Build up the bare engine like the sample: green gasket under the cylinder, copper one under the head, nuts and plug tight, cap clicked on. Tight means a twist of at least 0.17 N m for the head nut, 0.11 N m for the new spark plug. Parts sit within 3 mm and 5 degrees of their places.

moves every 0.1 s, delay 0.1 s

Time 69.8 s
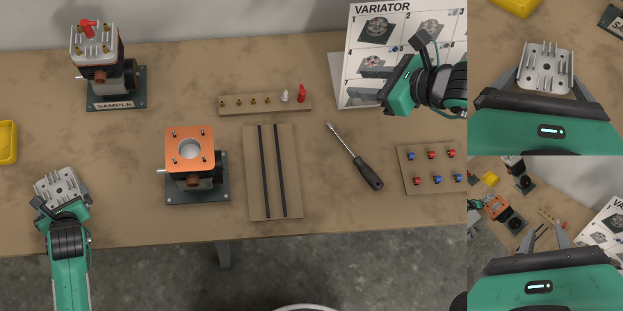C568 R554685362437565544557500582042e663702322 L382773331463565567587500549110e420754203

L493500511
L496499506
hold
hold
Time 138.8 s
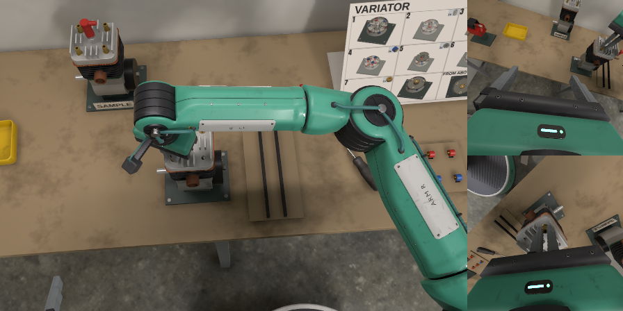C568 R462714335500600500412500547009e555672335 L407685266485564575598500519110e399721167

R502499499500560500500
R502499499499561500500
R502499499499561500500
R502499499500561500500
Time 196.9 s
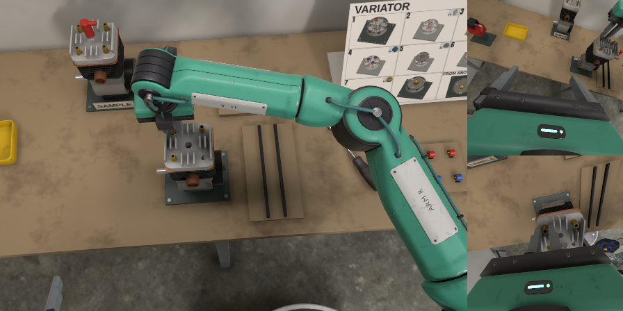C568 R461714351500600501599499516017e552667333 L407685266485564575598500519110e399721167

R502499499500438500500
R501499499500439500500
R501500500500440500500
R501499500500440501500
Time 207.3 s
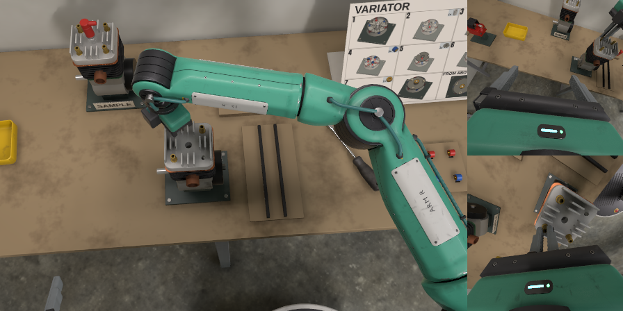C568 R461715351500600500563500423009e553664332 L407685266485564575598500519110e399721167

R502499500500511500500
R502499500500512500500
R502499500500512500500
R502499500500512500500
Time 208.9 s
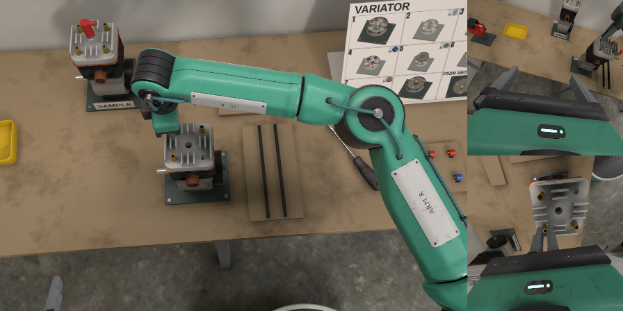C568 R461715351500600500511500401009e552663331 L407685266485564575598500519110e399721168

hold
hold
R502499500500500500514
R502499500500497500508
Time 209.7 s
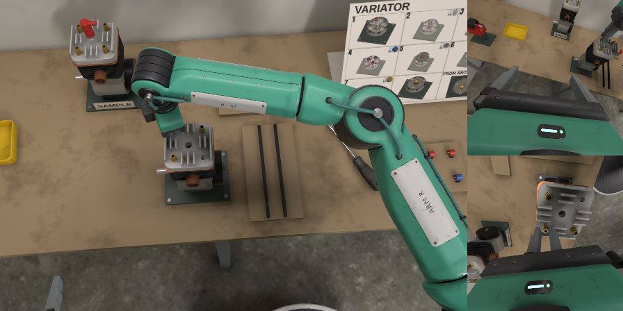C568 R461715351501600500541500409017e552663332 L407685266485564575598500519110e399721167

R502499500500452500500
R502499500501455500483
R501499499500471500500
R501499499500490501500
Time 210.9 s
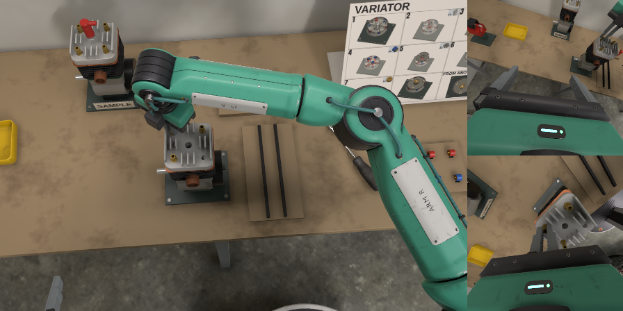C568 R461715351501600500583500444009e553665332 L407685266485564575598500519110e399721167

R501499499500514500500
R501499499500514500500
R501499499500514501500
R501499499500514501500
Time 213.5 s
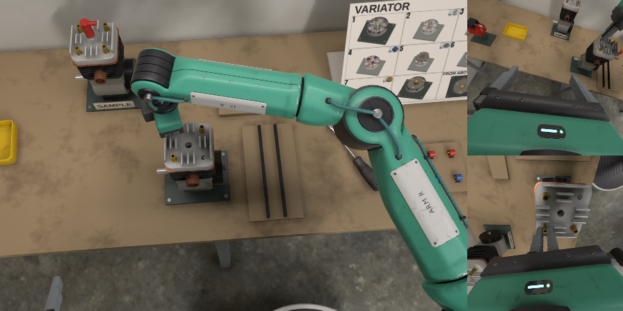C568 R461715351501600500524500403009e552664332 L407685266485564575598500519110e399721167

R502499500501509501500
R502499500500507501500
R502499500500505500500
R502499500500504500500
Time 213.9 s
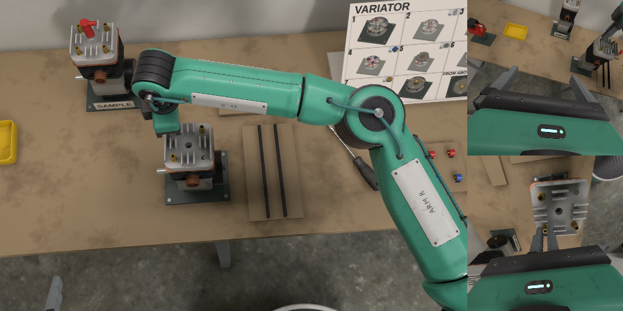C568 R461715351501600500513500401009e553663332 L407685266485564575598500519110e399721167

R501499500500505500500
R501499500500505500500
hold
hold
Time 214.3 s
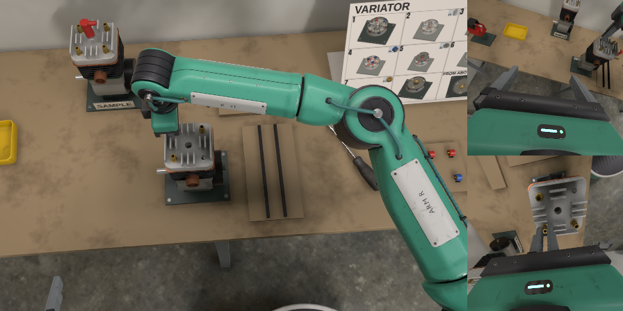C568 R461715351501600500508500400009e552663331 L407685266485564575598500519110e399721167

R502499500500501500517
hold
hold
hold
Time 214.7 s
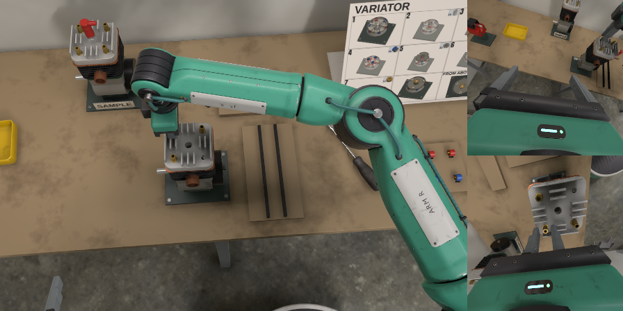C568 R461715351501600500506500400026e552663331 L407685266485564575598500519110e399721167

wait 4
R501498500
R503490500500499501500
R507481502500495501500
R522480510501482500500
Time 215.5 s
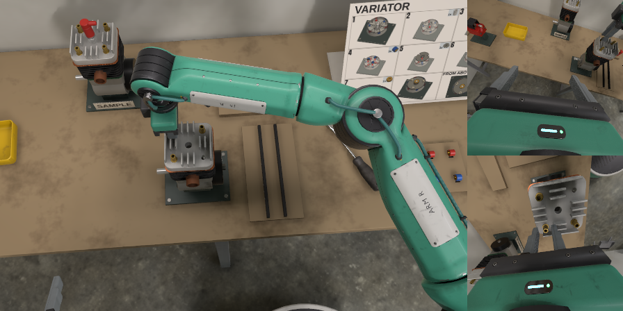C568 R461714351501600500507500400026e552663331 L407685266485564575598500519110e399721167

R537486518501468500500
R547496525500460501500
R550505527499458501500
R549512528500458500500
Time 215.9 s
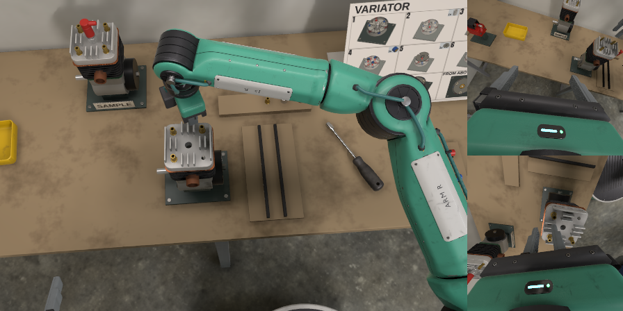C568 R471708356501600501537501407026e565661336 L407685265485564575598500519110e399721168

R546516528500458500500
R543519528500458500500
R542523528500458500500
R541528529500457500500
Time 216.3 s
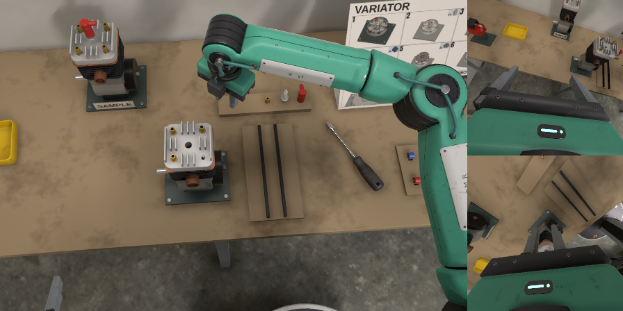C568 R493714369500600500587500451026e583666343 L407685266485564575598500519110e399721167

R538531529500457500500
R534535529500458500500
R529538529500458500500
R524541528500459500500e508521503
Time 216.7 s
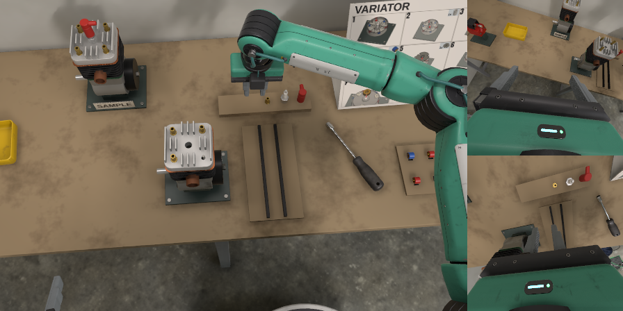C568 R508727381500600500599500510026e595675346 L407685266485564575598500519110e399721167

R520543527501462500500e504520502
R515544525501470500500
R509543522500479500500
R505534516500489500500
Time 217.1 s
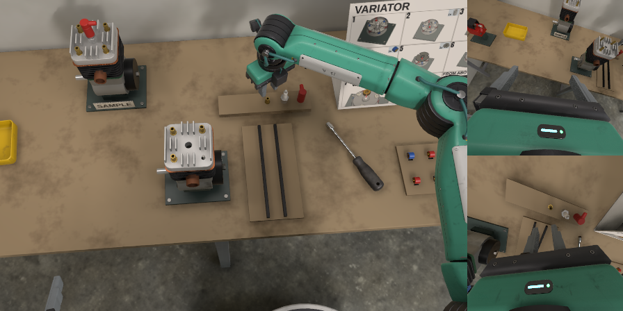C568 R517746393500600500581500559026e598684347 L407685266485564575598500519110e399721167

R503525511
R502515505
R501510501501500501500
R500506500
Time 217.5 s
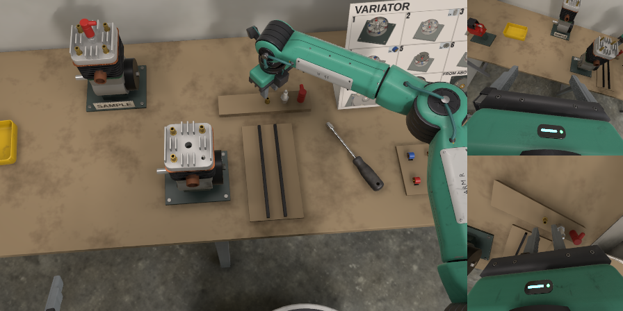C568 R518757398501600499575500567026e595690347 L407685266485564575598500519110e399721167

R501504499
R501503499
hold
hold
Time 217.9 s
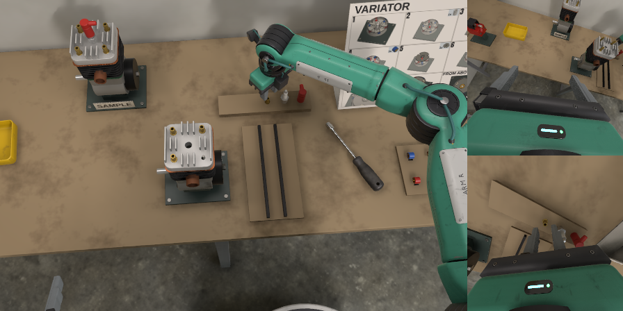C568 R518760398500600500574500567026e596691347 L407685266485564575598500519110e399721167

hold
hold
R501505499500499500500
R501511499
R501514500500499500500
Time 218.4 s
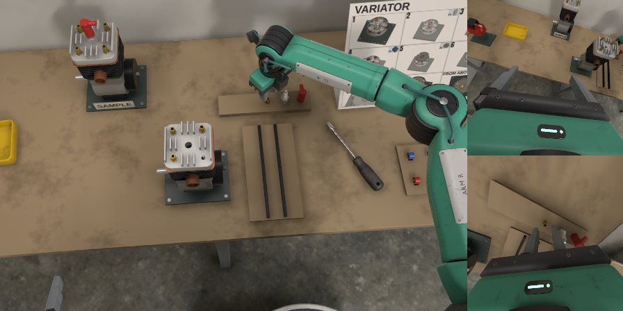C568 R518760398500600500574500567026e595692347 L407685266485564575598500519110e399721167

R500512500500499500500
R500510499
R501508499
R501505499
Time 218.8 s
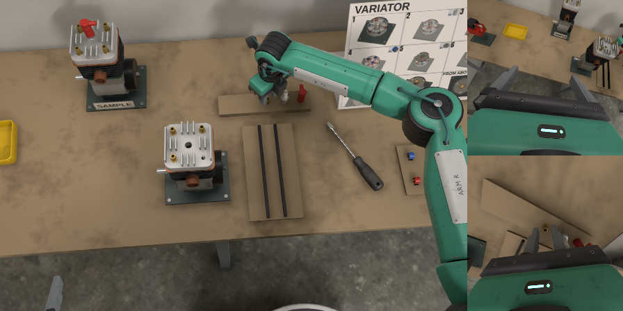C568 R518767398500600500573500568026e594694347 L407685266485564575598500519110e399721167

hold
hold
R501499500500500500474
hold
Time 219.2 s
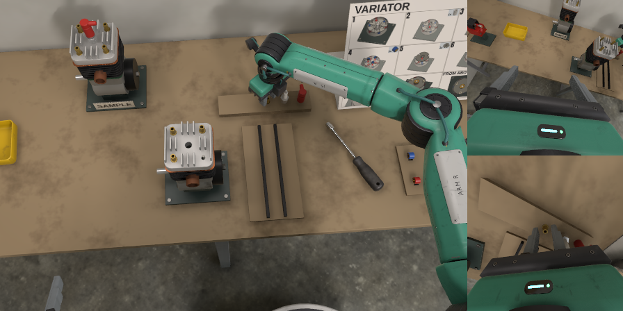C568 R518768398500600500573500568024e594695347 L407685266485564575598500519110e399721167

hold
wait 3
R501489498500498500500
R501479495500493500500
R501470487501477500500
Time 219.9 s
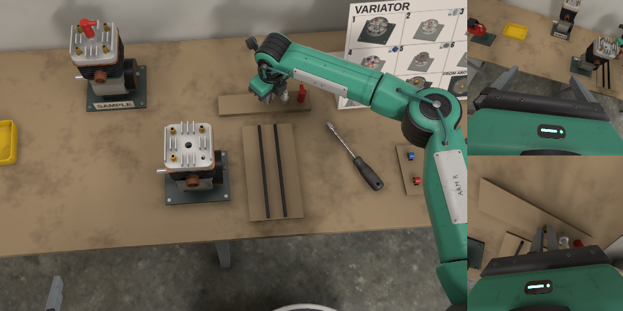C568 R518767398500600499573500569009e594695347 L407685266485564575598500519110e399721167

R501469478500461500500
R499466472500451500500
R498466470499448500500e510482499
R496466470500448500500
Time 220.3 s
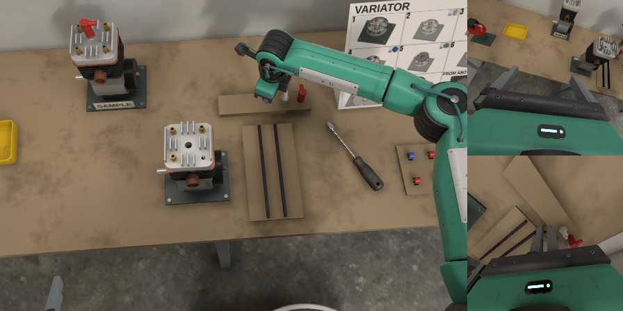C568 R517754390500600501532499595009e600689347 L407685266485564575598500519110e399721167

R494465470500447500500
R492466470499447500500
R491467470499447500500
R488468470500447500500
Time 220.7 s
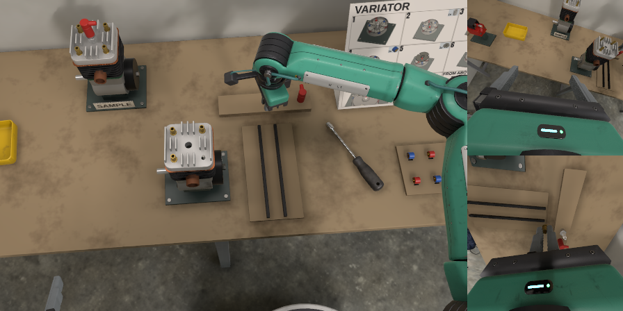C568 R515740378500600501459499591009e603682346 L407685266485564575598500519110e399721167

R487469470500447500500
R485470471500447500500e486488499
R483471471500447500500e485486498
R481471470500447500500
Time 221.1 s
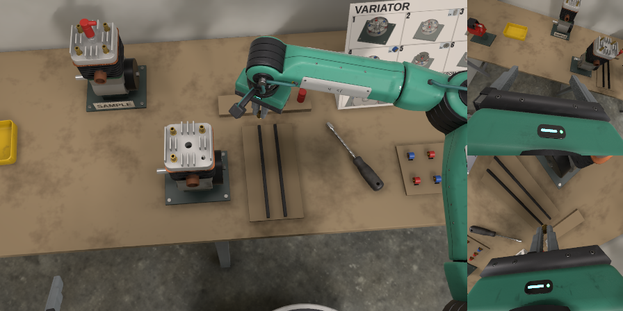C568 R509728366500600501407500537009e600677346 L407685266485564575598500519110e399721167

R480472471500447500500
R477473472500447500500
R476474472500447500500
R474475472500447500500
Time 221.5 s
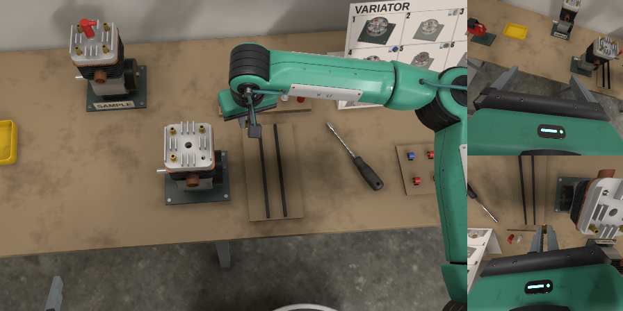C568 R500716354499600500407500462009e593672345 L407685266485564575598500519110e399721167

R471476471500449500500
R468479471500459500500e463489491
R467483471500470500500
R472488477500483500500
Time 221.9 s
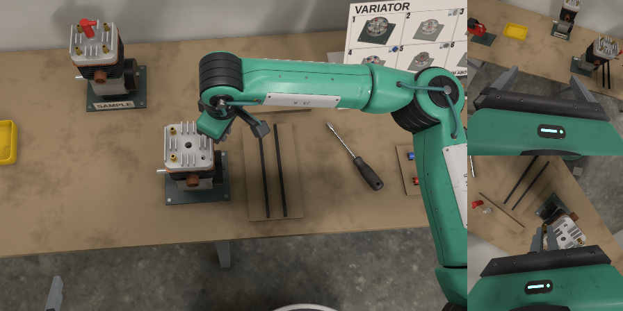C568 R487707343500600500453500412009e579669343 L407685266485564575598500519110e399721167

R480494484
R491501493500499501500
R498506497
R502507500
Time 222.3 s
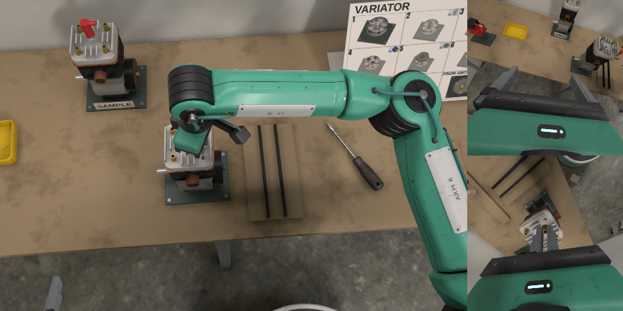C568 R478704336500600500468500405009e570667340 L407685266485564575598500519110e399721168

R502504500
R502502500
hold
R501500500
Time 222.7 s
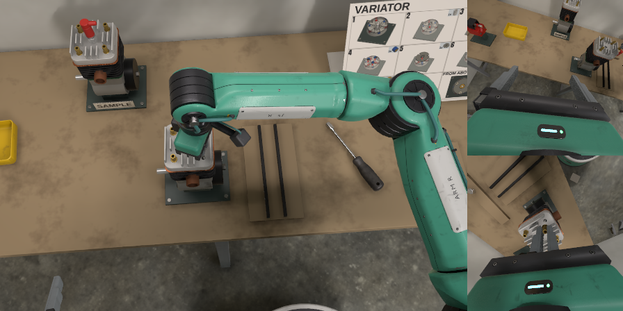C568 R478706336500600500468500405009e570668340 L407685266485564575598500519110e399721167

R501500500
hold
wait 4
R502501499
R503504500500500499500
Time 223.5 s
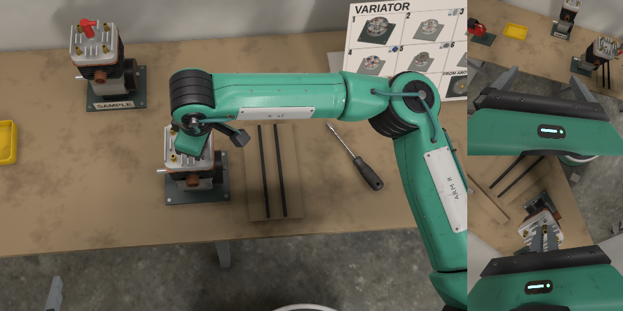C568 R478707336500600500467500405009e570668340 L407685266485564575598500519110e399721167

R503505500
R502505500500500499500
R502505499
R502505499
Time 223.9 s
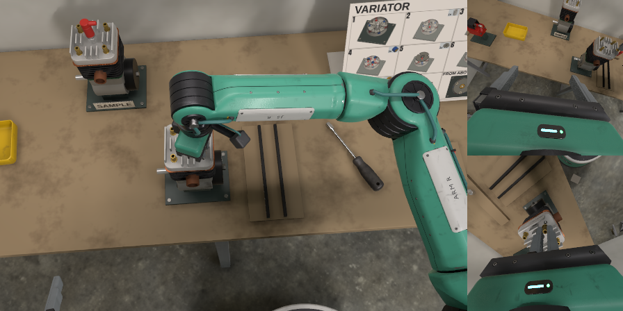C568 R478709336501600500467500405009e570669340 L407685266485564575598500519110e399721167

R502504500
R501504500
R501505500
R501505499
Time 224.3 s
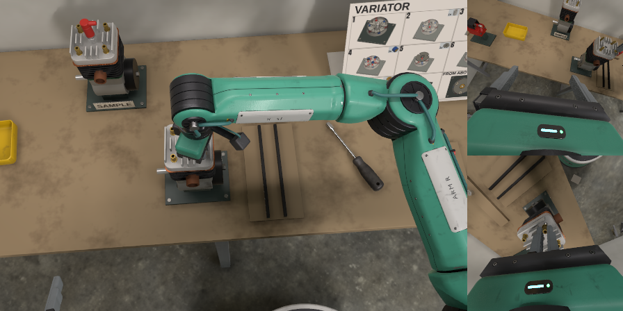C568 R478711336501600500467500405009e570670341 L407685266485564575598500519110e399721167

R502505500
R502504500
R502504500
R501504499
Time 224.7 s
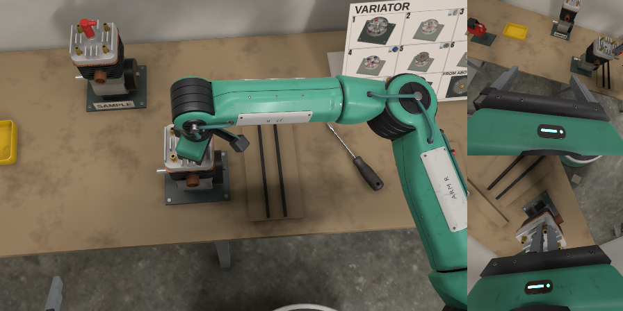C568 R478713336501600500467500405009e570671341 L407685266485564575598500519110e399721167

hold
R501499500
hold
hold
hold
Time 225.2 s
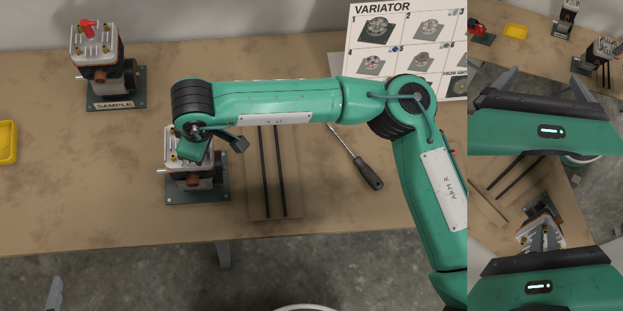C568 R478714336501600500467500405009e570672341 L407685266485564575598500519110e399721167

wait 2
R501499500500524500500
R501499500501549500500
R501499500501561500500
R501499500501562500500
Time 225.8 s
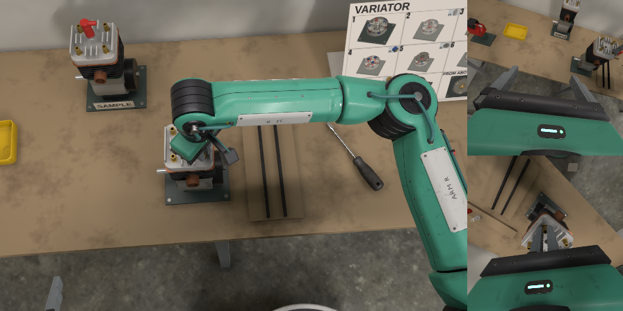C568 R478714336501600500431501428009e570671341 L407685266485564575598500519110e399721167

R501499500501562500500e499492498
R502499500501562499500
R502499500501562499500
R502499500501561500500
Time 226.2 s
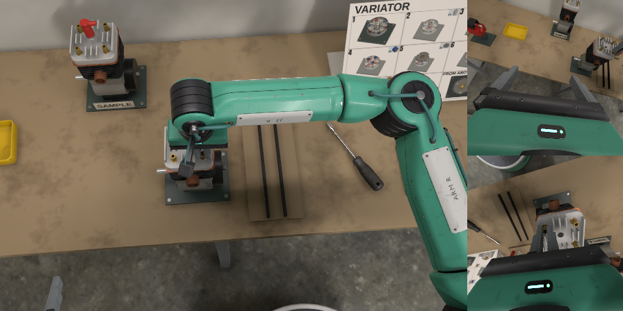C568 R478714336502600500400502508009e570668340 L407685266485564575598500519110e399721167

R502499500501561500500
R502499500501561499500e499491497
R502499500501562499500
R502499500501562499500
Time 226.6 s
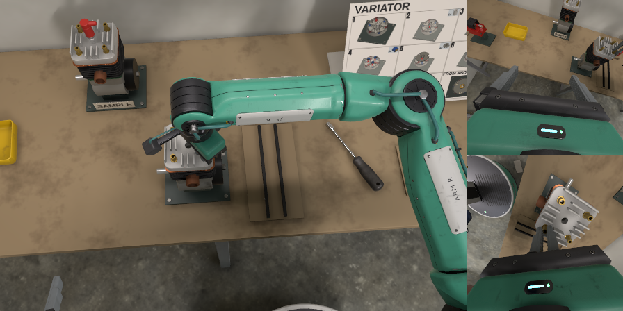C568 R478714336501600499434501575009e571665340 L407685266485564575598500519110e399721167

R502499500501562500500
R502499499501561500500e499489496
R502499499501561499500
R502499499501561499500
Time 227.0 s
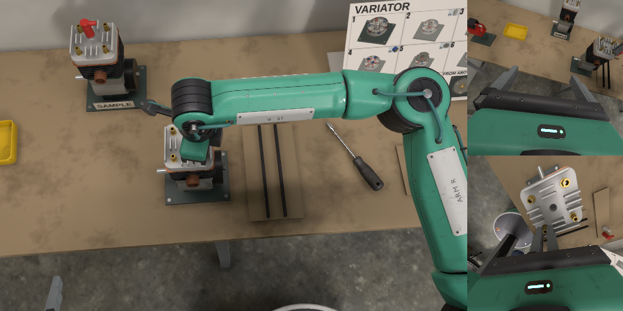C568 R478714336501600499527500596009e571661339 L407685266485564575598500519110e399721168

R502499499501561499500
R502499499501561500500
R502499499501562500500
R502499499500562499500e497487494
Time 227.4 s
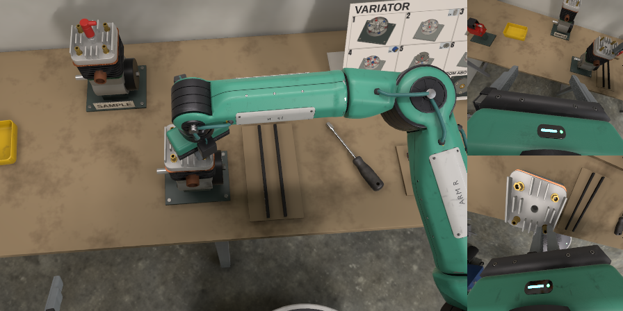C568 R478714336501600500586499551009e571657337 L407685266485564575598500519110e399721168

R502499499500561499500
R501499498501561499500
R501499498501561499500
R501499498501558500500
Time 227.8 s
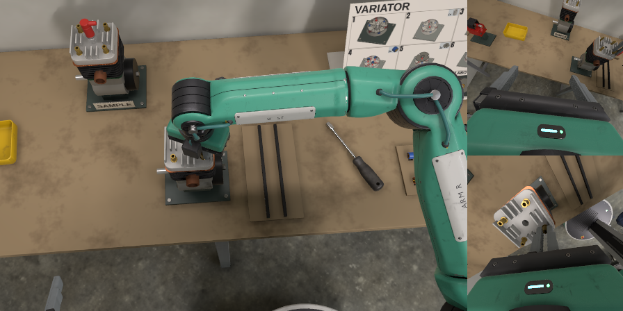C568 R478714336501600500589499455009e571652335 L407685266485564575598500519110e399721168

R501499499500537500500
R501499499500514500500
hold
hold
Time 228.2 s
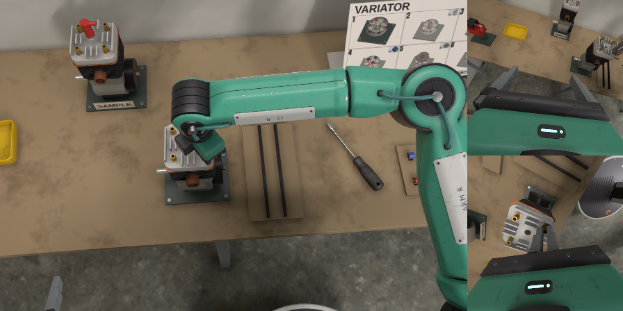C568 R478714336501600500561499421009e571648333 L407685266485564575598500519110e399721167

R501499499500500500515
R501499499500496500508
R501499499499476500500
R501499500499453500500
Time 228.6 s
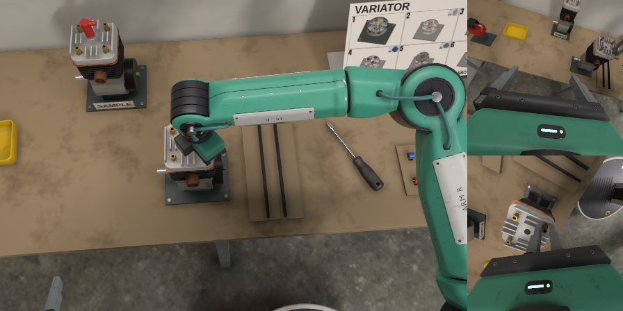C568 R478714336501600500565499424017e570648333 L407685266485564575598500519110e399721167

R502499500499441501500e499513506
R502499500499439501500
R502499499499439501500
R502499500500439501500
